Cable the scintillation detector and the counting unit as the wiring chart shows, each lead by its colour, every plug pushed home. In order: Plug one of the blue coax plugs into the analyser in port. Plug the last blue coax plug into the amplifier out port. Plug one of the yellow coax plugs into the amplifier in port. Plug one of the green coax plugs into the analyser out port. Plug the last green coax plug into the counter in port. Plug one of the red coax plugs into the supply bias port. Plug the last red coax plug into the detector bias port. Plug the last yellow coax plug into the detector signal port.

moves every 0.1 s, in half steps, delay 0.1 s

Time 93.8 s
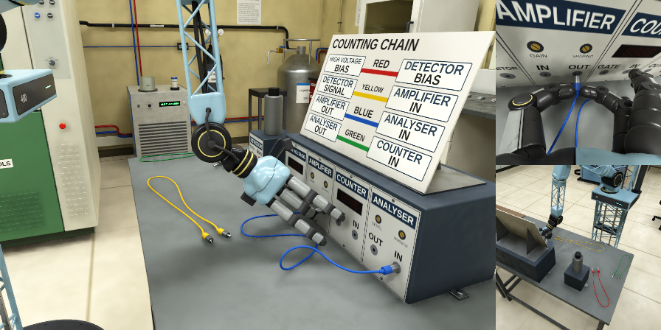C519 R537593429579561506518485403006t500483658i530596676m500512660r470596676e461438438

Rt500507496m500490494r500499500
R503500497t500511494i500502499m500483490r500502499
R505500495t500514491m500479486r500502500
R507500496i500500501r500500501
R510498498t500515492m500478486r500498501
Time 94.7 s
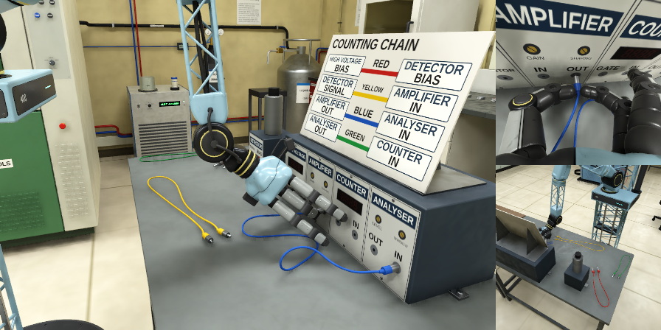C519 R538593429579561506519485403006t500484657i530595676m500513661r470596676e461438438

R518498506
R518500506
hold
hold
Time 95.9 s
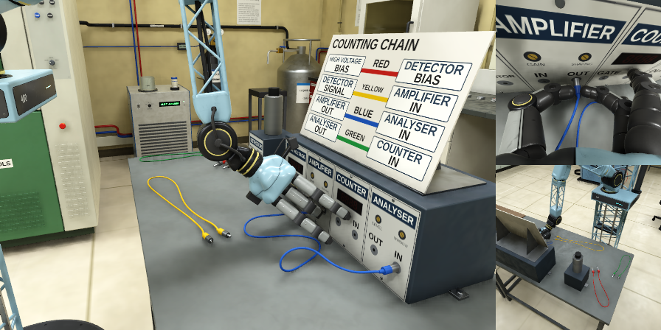C519 R540592429579561506518485403007t500483657i530595676m500513661r470595676e461438439

R491494498t500498500m500502500
R481482496500502500500t500495500i500502499m500505500r500502499
R470470495500506500500i500515492m500505499r500515492
R456466498500516500500t500497501i500520489r500517491
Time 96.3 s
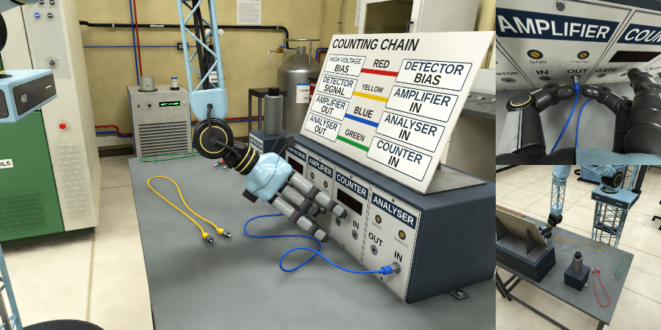C519 R537590429579561505518485403014t500480657i530596676m500517661r470596676e460437439

R445472501500526500500t500499501i500519488r500516490
R446480505500532500500t500500501i500515489r500515489
R450486506500536500500i500510492r500513490e485480574
R452490505500540502500i500506495
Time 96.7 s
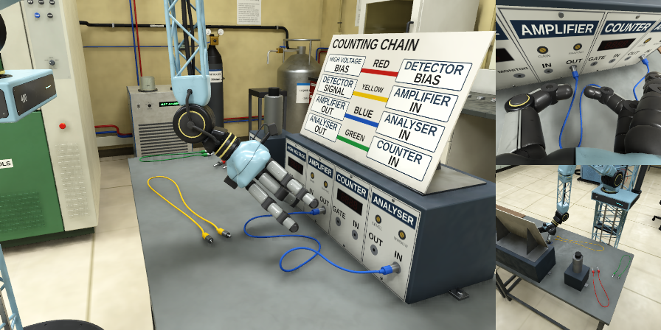C519 R527585429579561491500486401018t500478658i530620661m500520660r470618662e456430446

R450494508499540502500i500503497
R450496508498540500500m500499500
R452500507498540500500r500501499
R452502507498540500500
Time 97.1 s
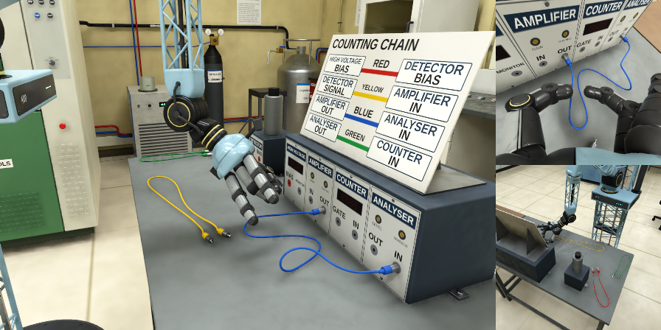C519 R515584430572561469471486405017t500479658i530624657m500519660r470624658e452427463

R450502508499540502500
R450504508499540502500
R453506509498540500500
R453510509498540500500
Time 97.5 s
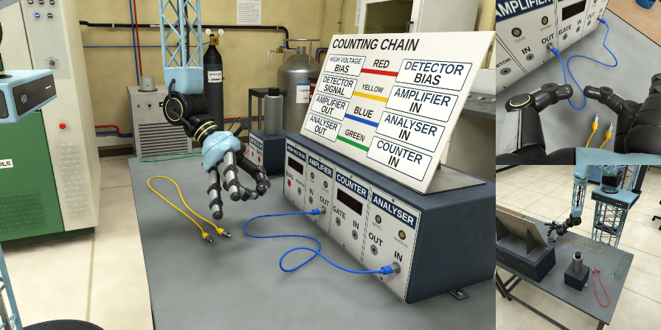C519 R506584430563562453449486415017t500479658i530624657m500519660r470624657e450427473

R453512509499540502500
R452512507500540502500
R454516507500540502500
R454520507500540502500
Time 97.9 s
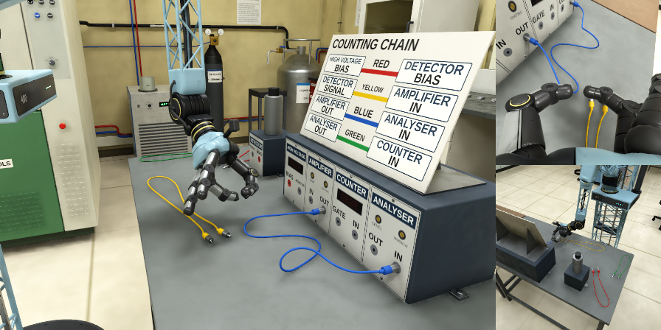C519 R496586432547562438428486432017t500479658i530624657m500519660r470624657e448429483

R454524507499538502500
R453532503499534502500
R457540500500530502500
R468540495500520500500e519538512
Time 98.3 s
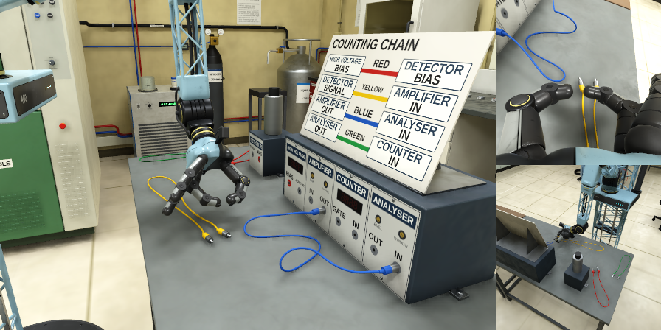C519 R487592433530563428414485451017t500479658i530624657m500519660r470624657e449433487

R484534493500510500500e515534511
R492524494
R499514496
hold
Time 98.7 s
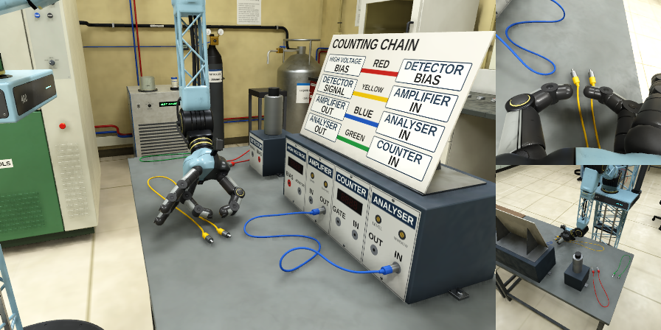C519 R483598431525563426411486457017t500479658i530624657m500519660r470624657e452440488

hold
hold
R501500496t500498500m500503500
R503502493
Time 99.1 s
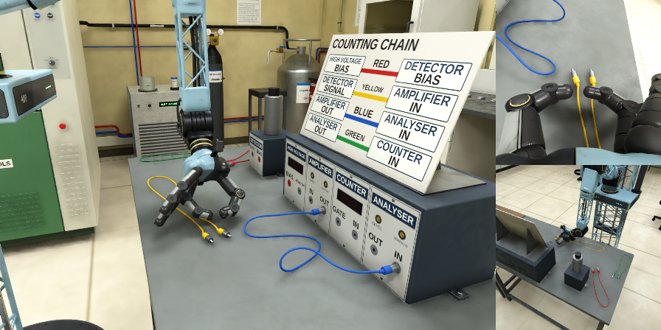C519 R483598431525563426411485457018t500478658i530624657m500519660r470624657e453440488

R504504491500496500500t500498500
R504504493500494500500
R504504493500492500500
R504504493500492500500
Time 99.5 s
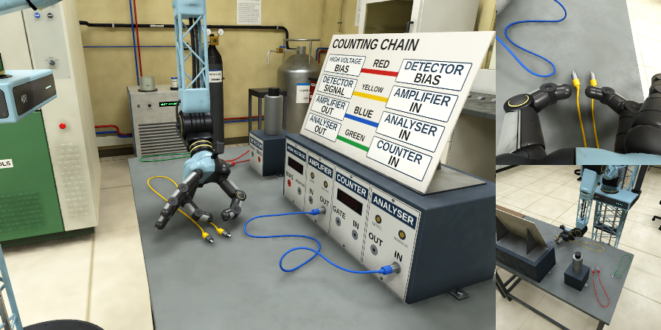C519 R484599430527563427412485455022t500477658i530624657m500521660r470624657e453441488

R504504491500490500500
R504504493500490500500
R503506493500490500500
R503506493500490500500
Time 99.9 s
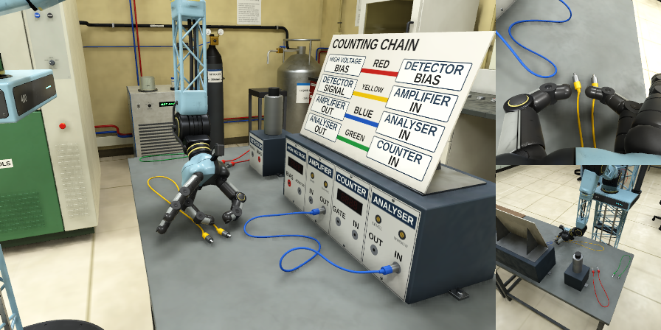C519 R485600428532563429415485449022t500477658i530624657m500522660r470624657e453442488

R502508491500490500500
R503508493500490500500
R501508494
R501508494
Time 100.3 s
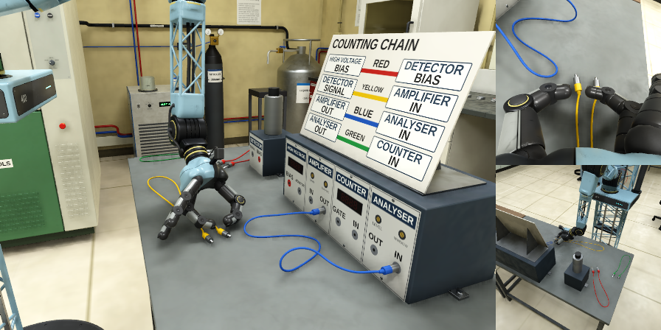C519 R486602427536563431419485444022t500477658i530624657m500522660r470624657e454444489

R501508494
R501508496
R501506498
R500506498
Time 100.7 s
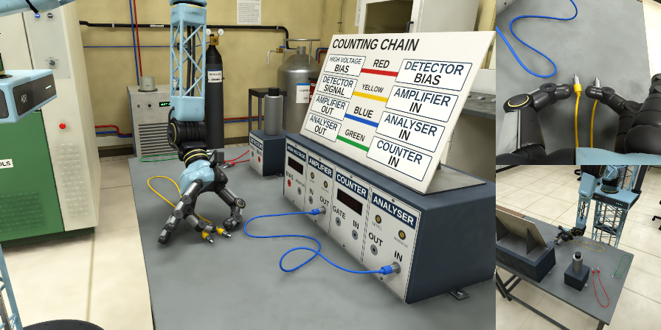C519 R486603426536563431419485443022t500477658i530624657m500522660r470624657e455445488

R500506498
R500500500
hold
hold
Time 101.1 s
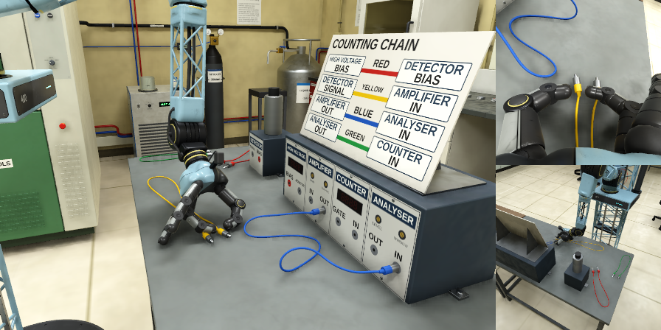C519 R486604426537563431419485443021t500477658i530624657m500521660r470624657e456446488

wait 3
Rt500502500m500499500
Rt500505500m500495500
Rt500505500
Rt500504500m500495500
Rt500503500m500495500
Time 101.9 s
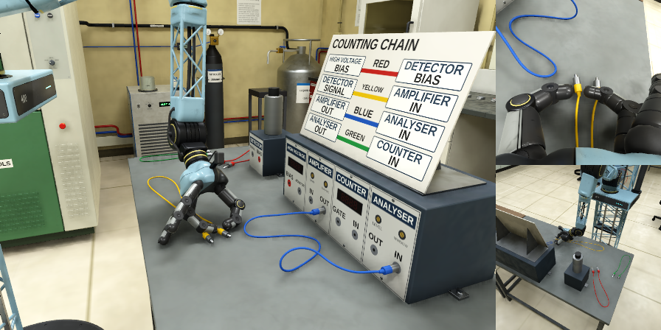C519 R486604426537563431419485443013t500481658i530624657m500517660r470624657e455446488

Rt500503500m500495500
Rt500503500m500495500
Rt500504500m500495500
Rt500501499i500499501m500497498r500499501
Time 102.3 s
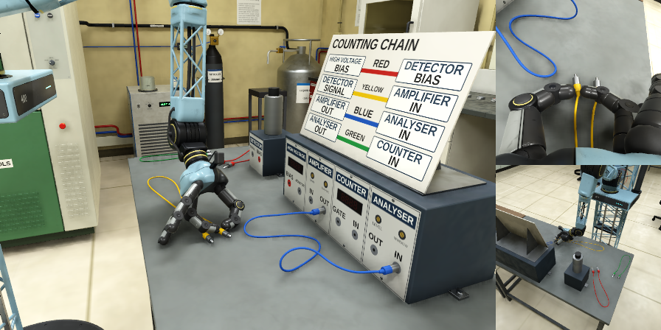C519 R486604426536563431419485443007t500483658i530624657m500513660r470624657e455446488

Rt500503497i500495505m500493495r500494505
Rt500506495i500493506m500489492r500493506
R500494500i500493506m500489494r500492506
R498488500t500508495i500492506m500489494r500492506
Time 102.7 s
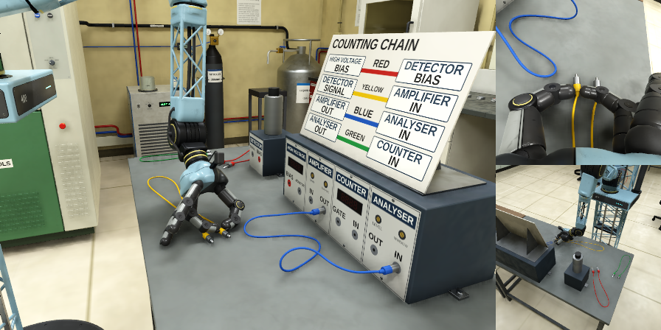C519 R486604426536563431419485443006t500482658i530621661m500512660r470620661e455446488

R500478500i500492506r500492506
R500470500i500492506r500492505
R500462500i500492505r500492505
R500460500i500493504r500492505
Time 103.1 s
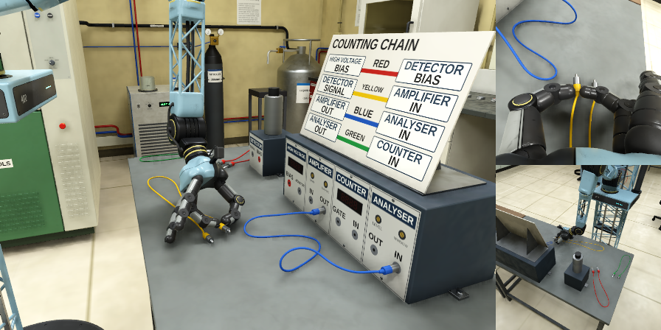C519 R486599426537563431419485443006t500483658i530610669m500512660r470609669e453440487

R500468500i500495503r500492505
R500480498i500494503r500492504
R500490498r500493503
Ri500496502r500494503
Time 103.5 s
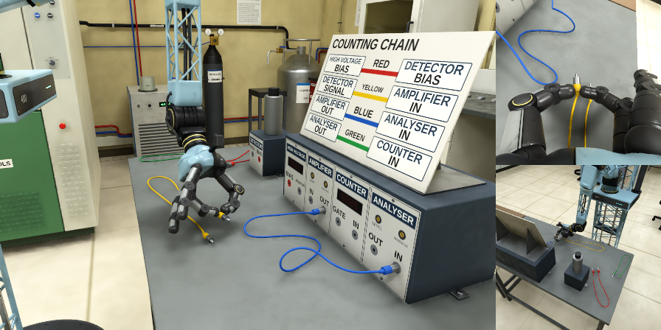C519 R486593426537563431419485443006t500483658i530603673m500512660r470600674e451435487

Ri500496502
hold
hold
R509490502498496500500i500498501
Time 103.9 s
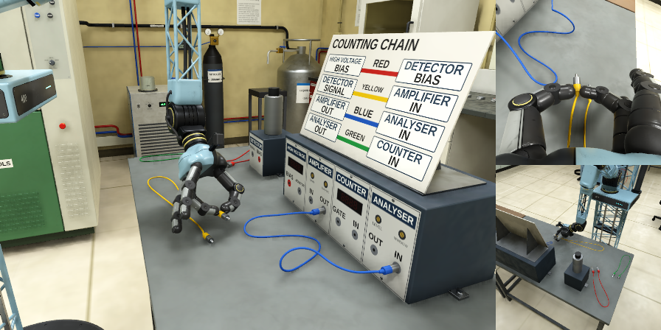C519 R486593426536563431419485443006t500483658i530598675m500512660r470595676e450435486

R520476506498492499500
R529474508497484497500
R531480509494476493500
R533488509492470492500
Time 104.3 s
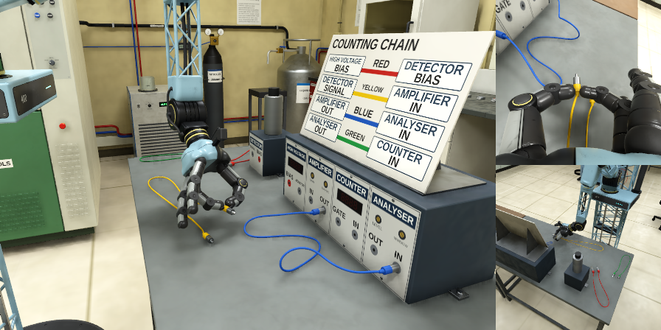C519 R490589427543561433423485437006t500483658i530596676m500512660r470595677e449433487

R531494511491466490500
R529496510491464490500
R529498510493462487500
R531500509495462487500
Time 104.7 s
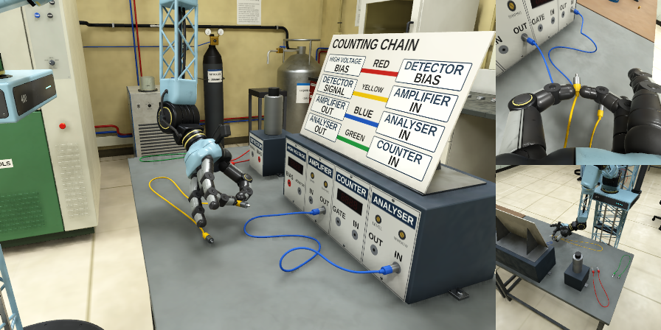C519 R497587429559555440437485424006t500483658i530596676m500512660r470595677e450435488

R530504507495464487500
R531504509495464487500
R529504510497462486500
R529506508497462486500
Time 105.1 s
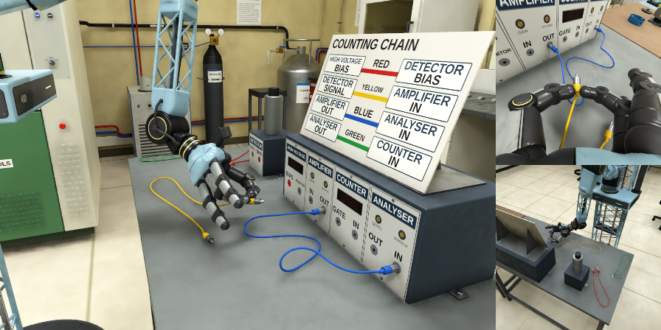C519 R503587431576547455457486411006t500483658i530596676m500512660r470595677e454442487

R529508508497464486500
R531508509499464486500e528556487
R529508510501462485500e529558485
R528510506501462485500
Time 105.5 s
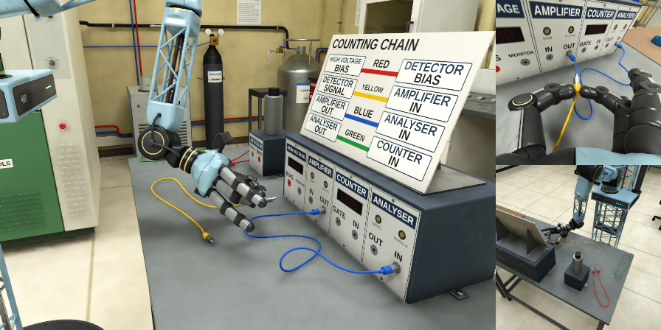C519 R510588434589539475479487403006t500483658i530596676m500512660r470595677e459451484

R529512508501462485500
R531512509503462485500
R529510508503464485500
R530510507503466487500
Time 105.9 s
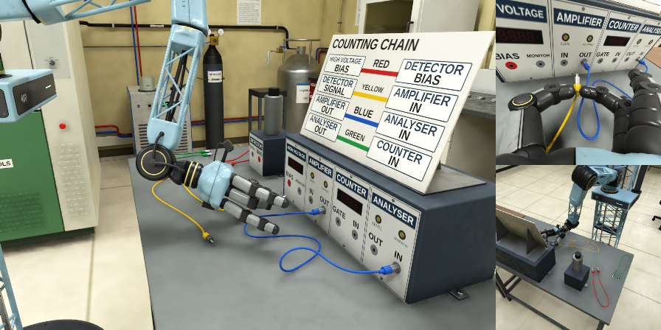C519 R516590436595530499503488401006t500483658i530596676m500512660r470595677e465463480

R533510511504470489500e516554482
R533508511502478491500e510542491
R531506511503484493500e507526494
R523504509
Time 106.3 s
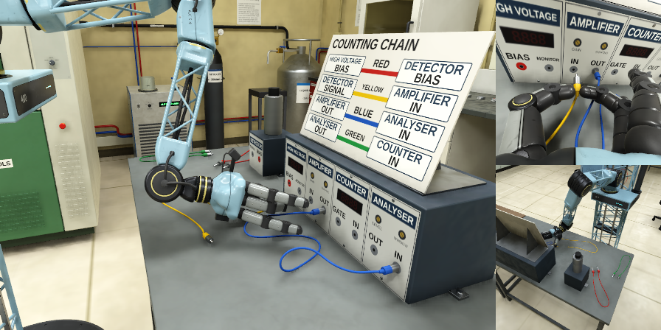C519 R523592439596522519522489403006t500483658i530596676m500512660r470595677e468473476

R514502505
R505500503
R502498501
Ri500499500m500489495
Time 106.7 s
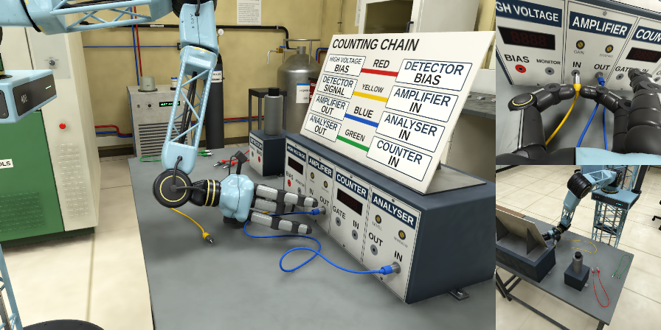C519 R526592440595521523525489404006t500483658i530596676m500512660r470595677e469475476

hold
hold
R502502500499500502500
R504504501497502507500
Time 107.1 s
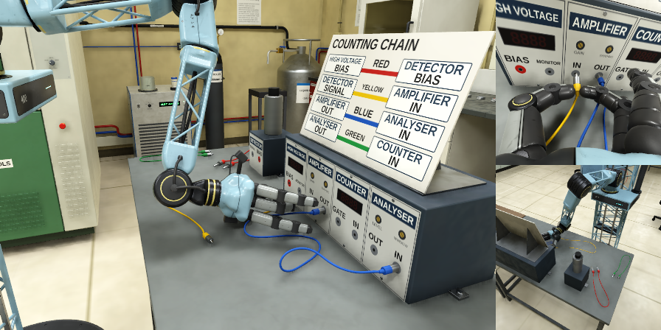C519 R526592440595521523525489404006t500483658i530595676m500512660r470595677e469474476

R505504503496504509500
R503502503496504511500
R502502501497504513500
R502500501497504513500
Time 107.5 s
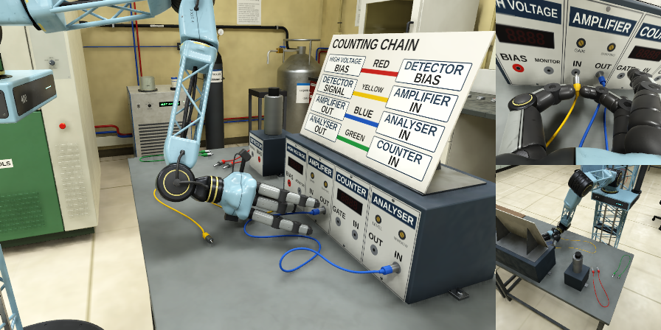C519 R527593440594526521524488404006t500483658i530595676m500512660r470595677e468471477

R502498501495504514500
R502498501495504514500
R503498503495504514500e486472520
R503498503496504511500
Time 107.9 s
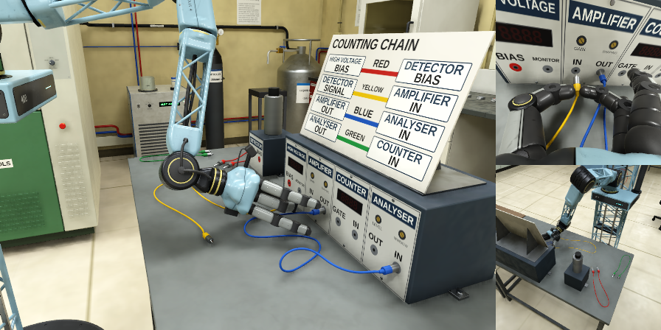C519 R528593441592535517523488403006t500483658i530595676m500512660r470595677e466465479

R503498503495504512500
R504498501495506514500
R505496503495506514500
R503498503497504513500
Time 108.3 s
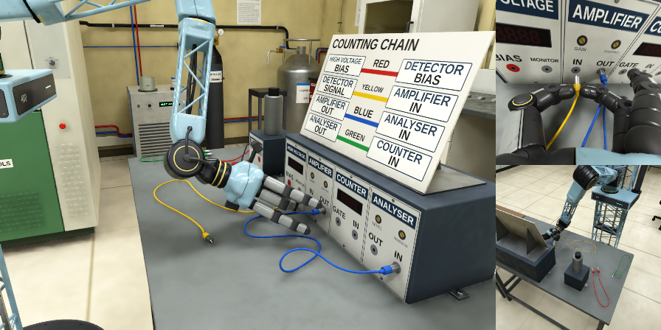C519 R528593441589543513521487403006t500483658i530595676m500512660r470595677e463459483

R503498503497504513500
R504498501495504514500
R505496503495504514500
R503496503497504513500
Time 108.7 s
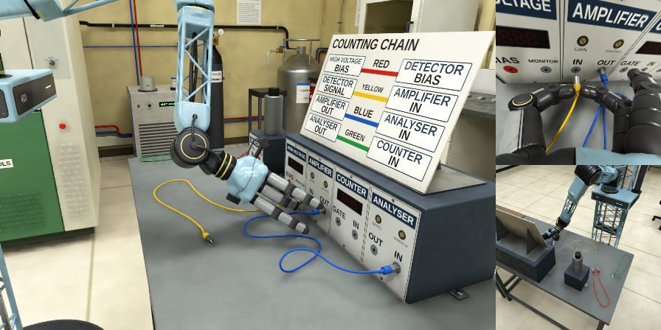C519 R529593441585551510519486403006t500483658i530595676m500512660r470595677e460454484

R503498503497504513500e483474516
R505498503495504512500
R507498504496504509500
R509498502
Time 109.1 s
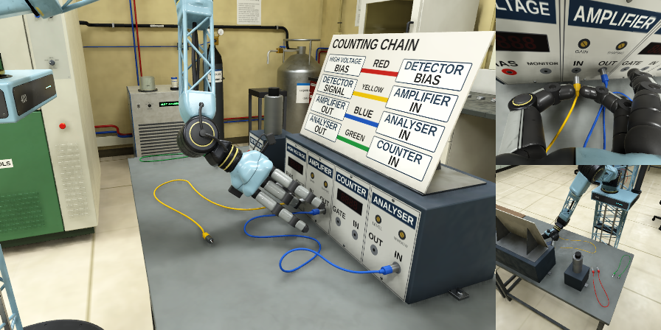C519 R530593442581559506518485403006t500483658i530595676m500512660r470595677e457449487

R509500502
hold
R505500503
R504500501
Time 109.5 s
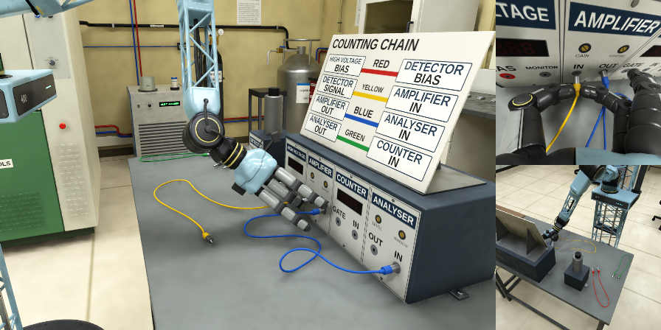C519 R531593443579561505517485403006t500483658i530595676m500512660r470595677e457448487

R504500501
R504500501
R504498501
hold
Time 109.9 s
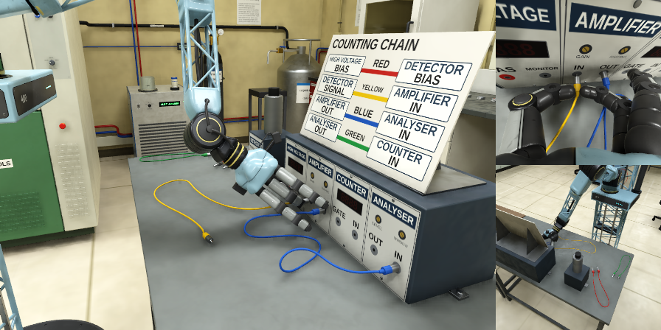C519 R532593443579561505517485403006t500483658i530595676m500512661r470595677e457448487

hold
Rt500509495m500488493r500501499
R504498499t500513493i500502499m500481488r500502499
R507498494t500514492i500501500m500479486r500501499
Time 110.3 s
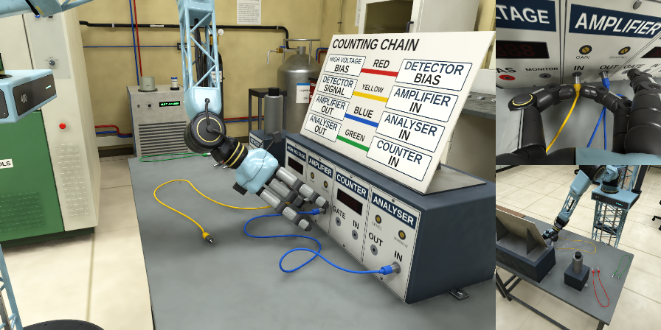C519 R532593443579561505517485403006t500483658i530595676m500512661r470595676e457447487

R509498496t500515491m500477485
R510500498i500499500r500499500
R511500502t500514492
R513500503
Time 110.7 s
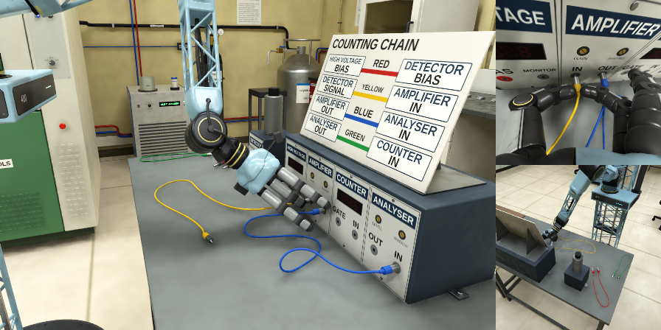C519 R533593442579561505517485403005t500484657i530595676m500513662r470595676e457448486

R515498505
R518498506
R520498508
R520500508t500512494i500499500m500475482
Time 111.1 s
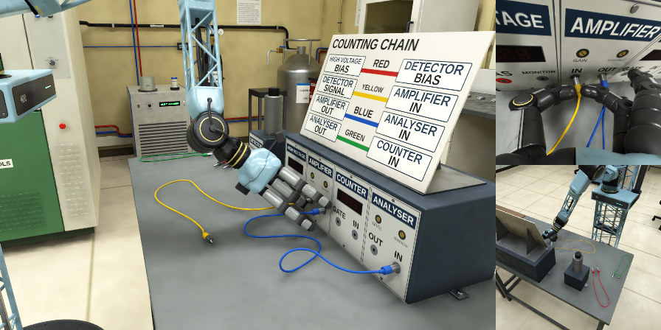C519 R534593442579561505517485403005t500485655i530595676m500514662r470595676e457447486

R518500508
hold
Rt500511497
hold
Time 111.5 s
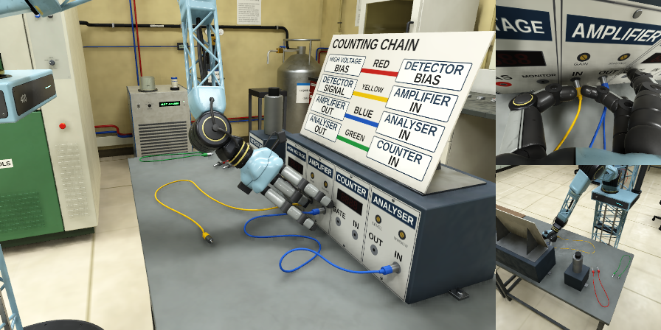C519 R535593443579561504517485403005t500486654i530594676m500514662r470595676e457447486

hold
R502500500t500507498m500482489
R495500497t500502499m500495498
R493500496t500500499m500501500
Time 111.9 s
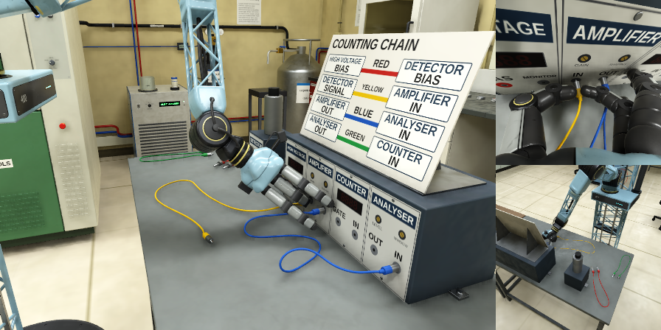C519 R535592443580560505517485403005t500485656i530594676m500513663r470595676e457447486

R491500496t500499499
R482498492503496493500m500502500e506510499
R472498488504492489500t500498499m500502500e512520491
R467498483505490486500t500495501i500512494m500506499r500512494e518524481
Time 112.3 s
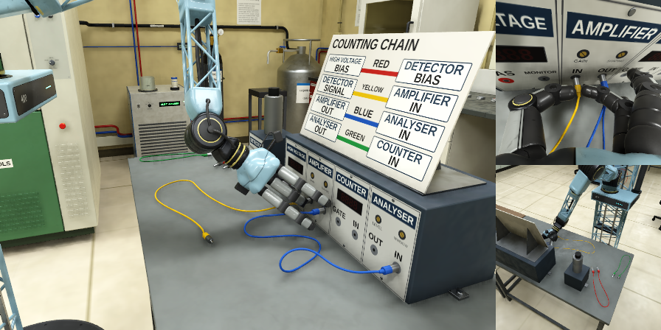C519 R532592442581558506518485403007t500484655i530594676m500515663r470595676e457448486

R470496485507490486500t500492502i500517491m500507498r500520489e519524477
R479498491i500521488m500505498
Rt500497502i500514491m500502499r500515490
Ri500511492r500512491
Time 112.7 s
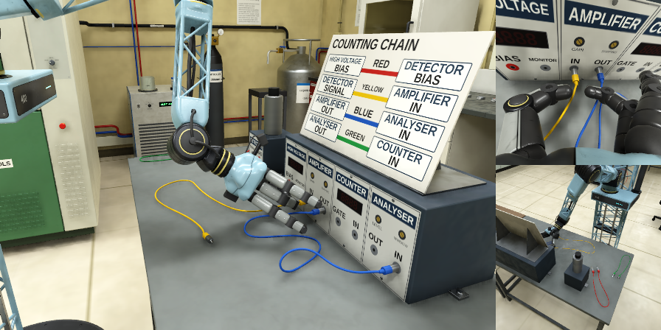C519 R527591440584552512522487403021t500477657i530615664m500521661r470615665e460452482

R500500498i500509493r500509493
Rr500505496
hold
Rt500502500i500501499m500498500
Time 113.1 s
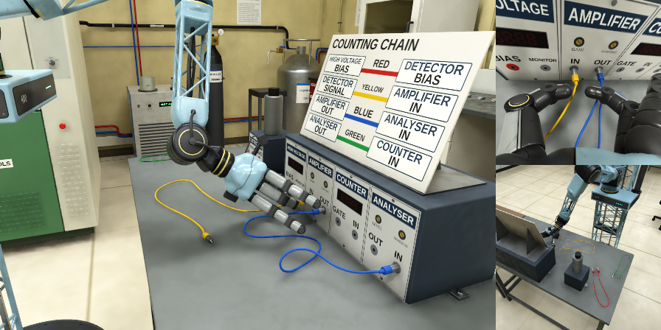C519 R527591440584552513522487403020t500477658i530624657m500521661r470625657e460452482

R504502501t500502499i500499501m500496498
R509506502t500501500i500500499m500498500
R511508504
R511508504i500501499
R511506504
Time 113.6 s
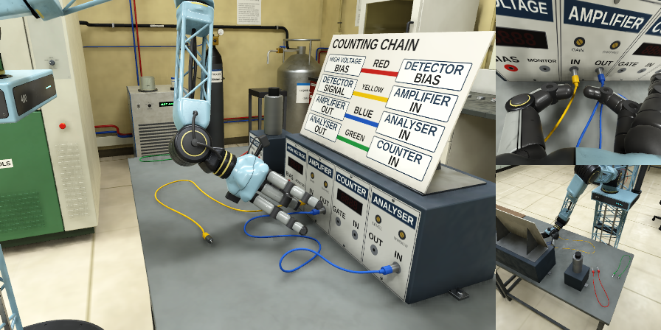C519 R529592440584552513522487403017t500479658i530623658m500519660r470625657e461453482

R509506502
R507504503
R504502501
hold
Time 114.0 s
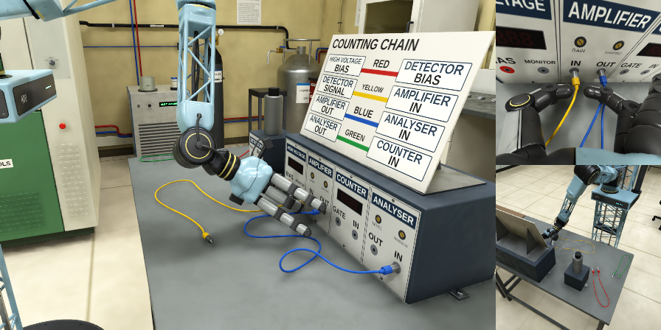C519 R530594441584552513522487403017t500479658i530625657m500519660r470625657e461454482

hold
R500500500t500502500m500498500
Rt500505500m500495500
Rm500495500
Rt500504500m500495500
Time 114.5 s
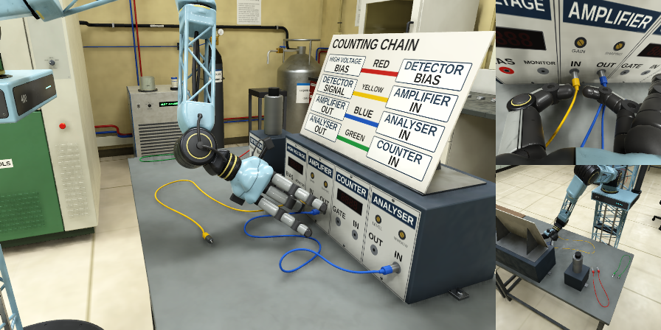C519 R531594441584552513522487403011t500481658i530625657m500516660r470625657e461454482

Rt500501500m500495500
Rt500498500m500495500
Rm500494500
Rt500502499i500499501m500498498
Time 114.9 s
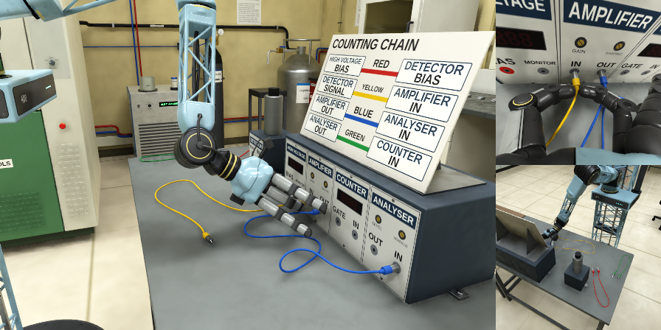C519 R531594441584552513522487403005t500482658i530625657m500510661r470625657e461454482

Rt500505498i500494505m500496497r500497503
Ri500493506r500494505
Ri500492506r500493506
Rt500504499i500492506m500496498r500493505
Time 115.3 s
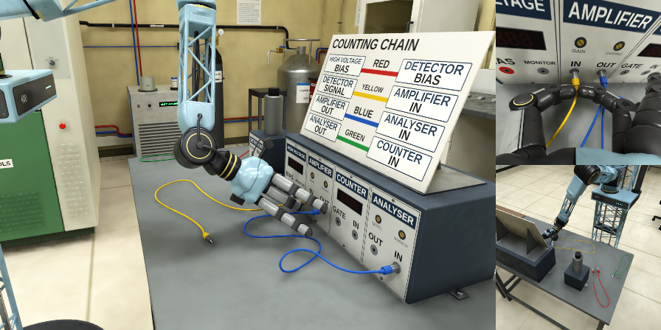C519 R531594441584552513522487403000t500484657i530618662m500508659r470619662e461454482

Ri500492506m500495497r500492506
Rt500505498i500492505m500494497r500493505
R502498501i500493505m500493496r500494504
R502494501t500506498i500496502m500492496r500497502
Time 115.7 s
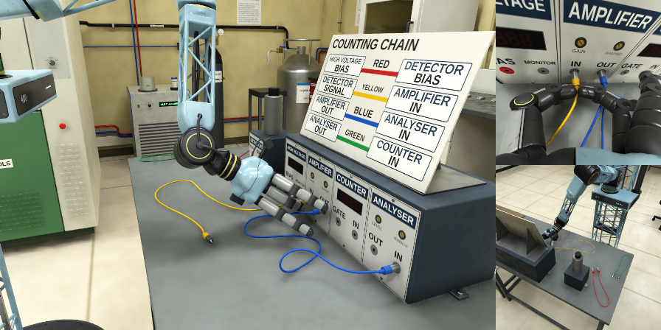C519 R531594441584552513522487403000t500485657i530609669m500508659r470611668e461454482

R505494503t500506497m500491495r500498501
R507498504m500490495r500498501
R512500505t500507496m500489494r500498501
R514500507i500499501m500488493r500497501
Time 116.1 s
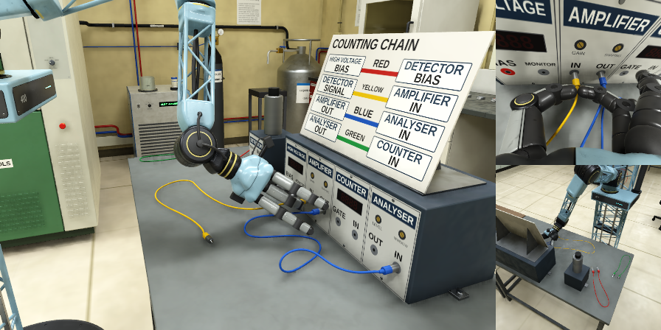C519 R531593441584552512522487403000t500486657i530606670m500509660r470608670e461453482

R516500507
R516500507t500508496i500498502m500486492r500497502
R516500507i500497502m500485491
Ri500496502r500497502
